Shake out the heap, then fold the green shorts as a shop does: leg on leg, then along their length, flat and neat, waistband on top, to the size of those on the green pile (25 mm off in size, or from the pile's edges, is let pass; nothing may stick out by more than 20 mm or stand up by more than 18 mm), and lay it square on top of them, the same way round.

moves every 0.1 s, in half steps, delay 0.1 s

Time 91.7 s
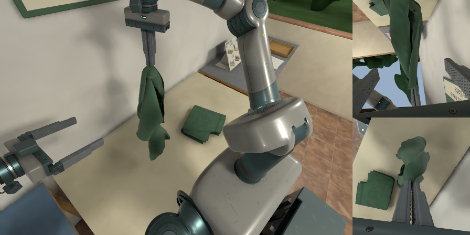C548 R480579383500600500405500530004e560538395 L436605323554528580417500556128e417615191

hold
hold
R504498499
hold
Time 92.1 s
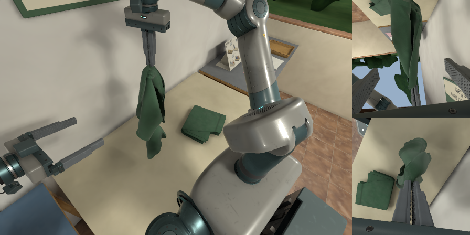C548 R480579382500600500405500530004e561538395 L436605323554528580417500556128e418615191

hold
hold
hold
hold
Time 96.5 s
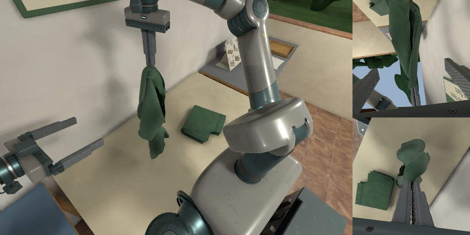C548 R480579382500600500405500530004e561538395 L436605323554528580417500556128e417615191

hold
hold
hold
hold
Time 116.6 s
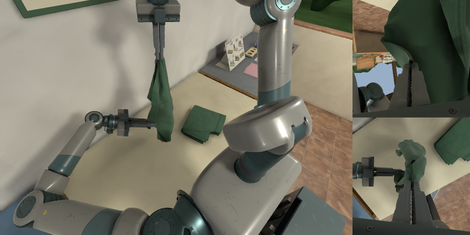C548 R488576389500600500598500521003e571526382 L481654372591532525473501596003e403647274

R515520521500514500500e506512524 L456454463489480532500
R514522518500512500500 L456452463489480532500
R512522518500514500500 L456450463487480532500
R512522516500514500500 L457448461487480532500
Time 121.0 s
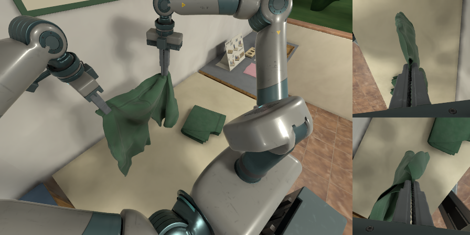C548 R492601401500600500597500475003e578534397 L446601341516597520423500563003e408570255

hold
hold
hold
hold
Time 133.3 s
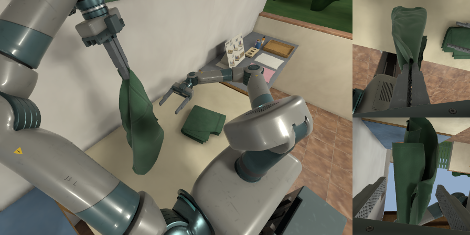C548 R496656401446519418584500445098e612620438 L466576356527596494525499597003e425556291

R501496504500496500500 L503500497508534508500
R501496502500496500500 L505502497506534508500e513488506
R501496502500496500500 L505502497506532510500
R501496502500496500500 L505502497506532510500e513488506
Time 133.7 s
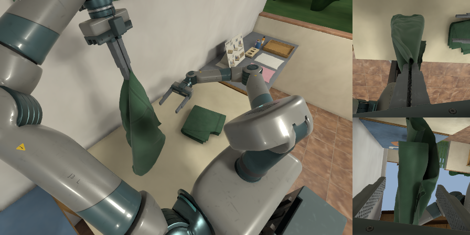C548 R496655402448519416585500447098e611620438 L466577356522597493543497590003e427553292

R503496503499496502500 L505500497508534510500
R501496502499496502500 L504500499508534508500e511492505
R501496502500496500500 L502500499506534508500e512488501
R501496504500496500500 L502500499506532508500e516480494
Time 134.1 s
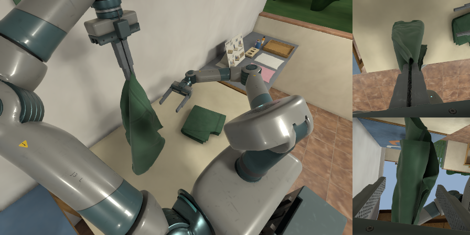C548 R496655403451518415586500450098e609620439 L467578357513599493563497578003e429551292

R501496502500496500500 L504500499506534510500e519476491
R501496502500496500500 L505500497506534510500e520474489
R501496502500496500500 L504500499506532508500e518476488
R501496502500496500500 L502500499506528508500e513480489
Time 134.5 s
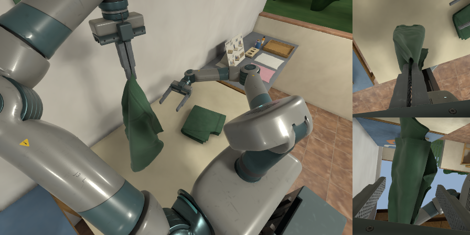C548 R497655404453518414588500452098e608620439 L468578357506600494578499563003e433547290

R502498501 L502500499505522505500
Le507494498
hold
hold
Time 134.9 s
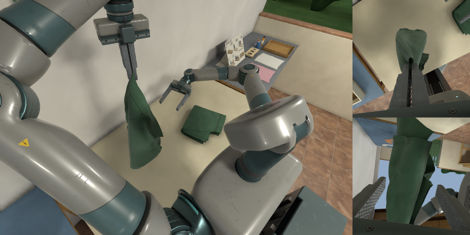C548 R497655405454518413588500453098e606620439 L468579358502600497586500551003e434544288

hold
hold
hold
R499498496 L498498493
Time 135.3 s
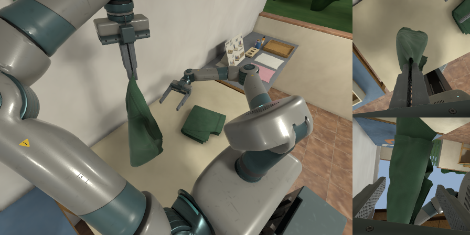C548 R497655405454518413589500453098e606620439 L468579358502600497586500551003e435543288

L496498491
hold
hold
R499498496
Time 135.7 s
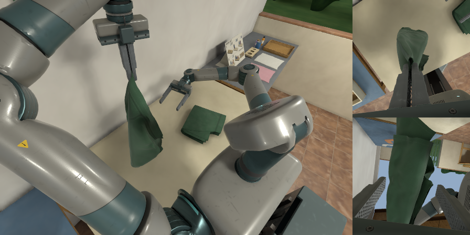C548 R497655405454518413589500453098e606620439 L468579357502600497586500551003e434544287

hold
hold
hold
hold
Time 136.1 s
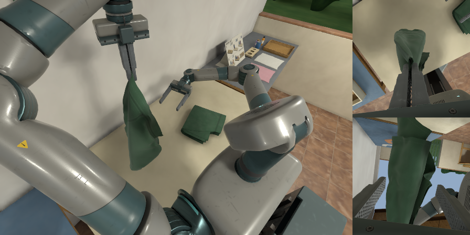C548 R497655405454518413589500453098e606620439 L468579357502600497586500551003e434544287

hold
hold
hold
hold
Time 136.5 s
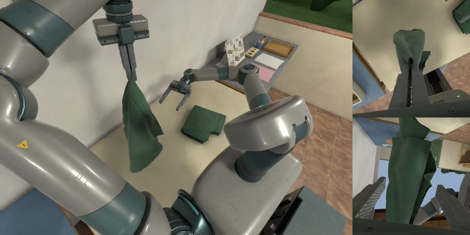C548 R497655405454518413589500453098e606620439 L468579357502600497586500551003e434544287

hold
hold
hold
hold
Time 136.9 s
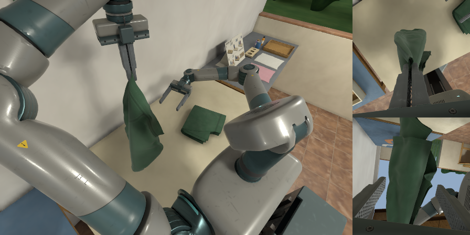C548 R497655405454518413589500453098e606620439 L468579357502600497586500551003e434544287

hold
hold
hold
hold
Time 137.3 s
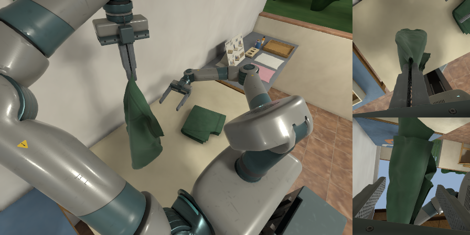C548 R497655405454518413589500453098e606620439 L468579357502600497586500551003e434544287

hold
hold
hold
hold
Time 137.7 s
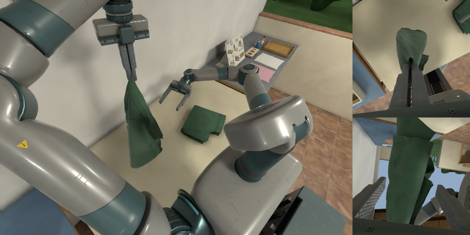C548 R497655405454518413589500453098e606620439 L468579357502600497586500551003e434544287

hold
hold
hold
hold
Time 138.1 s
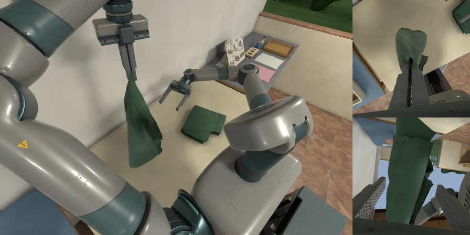C548 R497655405454518413589500453098e606620439 L468579357502600497586500551003e434544287

hold
hold
hold
hold
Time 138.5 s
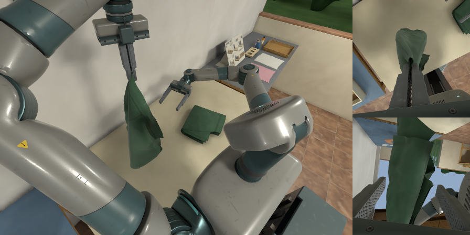C548 R497655405454518413589500453098e606620439 L468579357502600497586500551003e434544287

hold
hold
hold
hold
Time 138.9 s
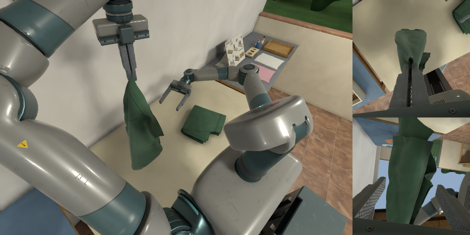C548 R497655405454518413589500453098e606620439 L468579357502600497586500551003e434544287

hold
hold
hold
hold
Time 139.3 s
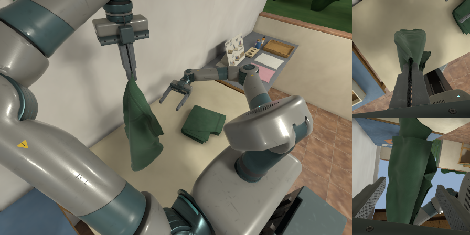C548 R497655405454518413589500453098e606620439 L468579357502600497586500551003e434544287

hold
hold
hold
hold
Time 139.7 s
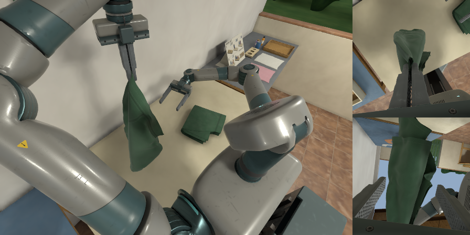C548 R497655405454518413589500453098e606620439 L468579357502600497586500551003e434544287

hold
hold
hold
hold
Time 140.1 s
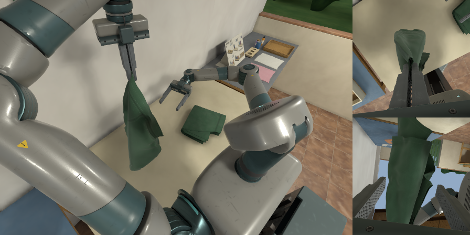C548 R497655405454518413589500453098e606620439 L468579357502600497586500551003e434544287

hold
hold
hold
hold
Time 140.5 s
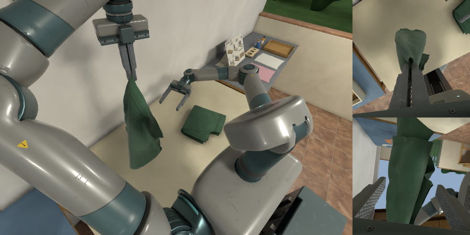C548 R497655405454518413589500453098e606620439 L468579357502600497586500551003e434544287

hold
hold
hold
hold
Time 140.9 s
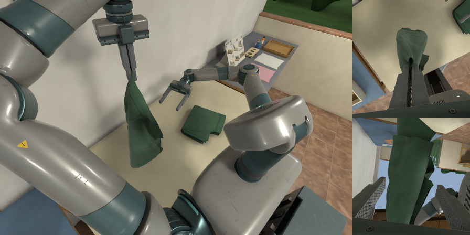C548 R497655405454518413589500453098e606620439 L468579357502600497586500551003e434544287

hold
R501494490500502500500 L499496496500494500500
R500490484502506499496 L495496497500488500500
R500486475503512497500 L492496498500480500500
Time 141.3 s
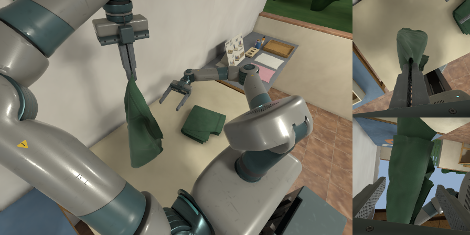C548 R497654404454518413588500453098e607620439 L468579357502600497585500553003e434543287

R504484470505514497494 L490498499500476500500
R503482466505516495500 L490498499500474500500
R503482466505516495496 L490498499500472500500
R503482466505516495500 L490496499502472501500
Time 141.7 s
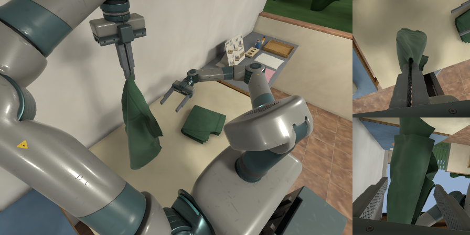C548 R497652399447521418584499445086e613617438 L466579358503600497576500565003e435543286

R502482468505516495496 L487496501502470501500
R502482468505516495500 L487498501500470500500
R502482468505516495497 L488498499500470500500e507492498
R502482468505516497500 L490496499500472500500
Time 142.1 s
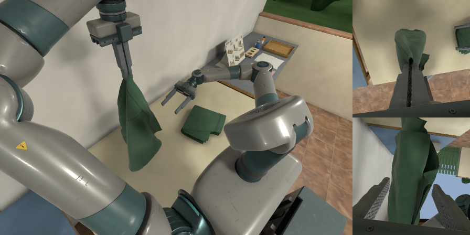C548 R497649394439525425578498437079e620614437 L464579359503600498563500578003e435542285

R504482468507516498496 L490496499502472501500
R505482466505516495500 L489496501500470500500
R505482466505516495496e519468491 L487498501500470500500
R502482468505516495500 L487498501500470500500
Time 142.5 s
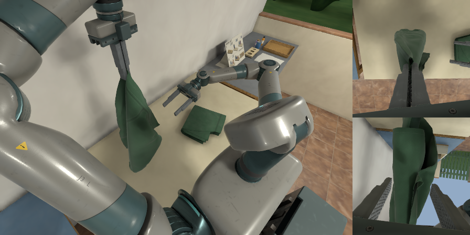C548 R498646389433529432571499429071e626610435 L462579359503600498548500588003e436541284

R502482468505516495500 L488498499502472501500
R503484472505514497500 L490496497500476500500
R502488478505510497500 L494496498500482500500
R502492486 L497496497500490500500
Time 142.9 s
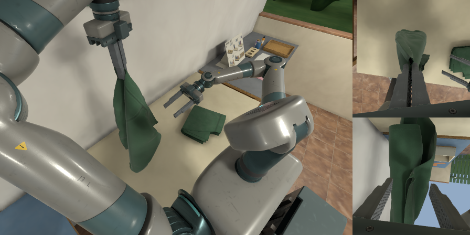C548 R499644384427533440564500423071e630604433 L460579360503600499533500594003e436540283

hold
hold
hold
hold
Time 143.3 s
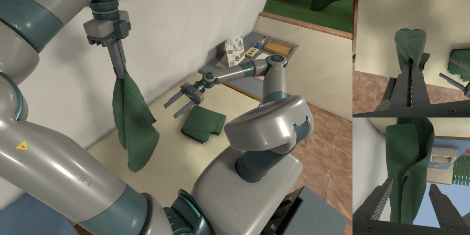C548 R499643383427534441563500422071e631602432 L460579360503600499530500595003e436540283

hold
hold
hold
hold
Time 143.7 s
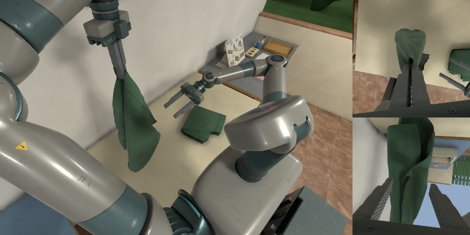C548 R499643383427534441563500422071e631602432 L460579360503600499530500595003e436540283

hold
hold
hold
hold
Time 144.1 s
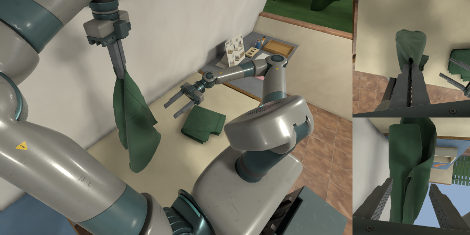C548 R499643383427534441563500422071e631602432 L460579360503600499530500595003e436540283

hold
hold
hold
hold
